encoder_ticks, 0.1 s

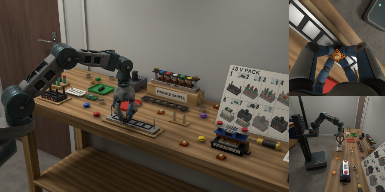R joints 61 -17 46 69 0 65 -115, 490 -487 46, 0 0 -100, 33 94 0, 27, tips 0 -23 157, 23 0 157, 0 23 157, -23 0 157. Torso joints 587. Base. Camera -1097 -994 875, 89 23 -40, 25 -97 0
2746,1853,2568,2835,2047,2786,741,27,0,-23,157,23,0,157,0,23,157,-23,0,157,587,0,0,2048

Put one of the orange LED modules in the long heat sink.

2746,1853,2571,2835,2047,2783,741,13,0,-20,155,18,-1,155,0,17,155,-17,-1,155,587,0,0,2048
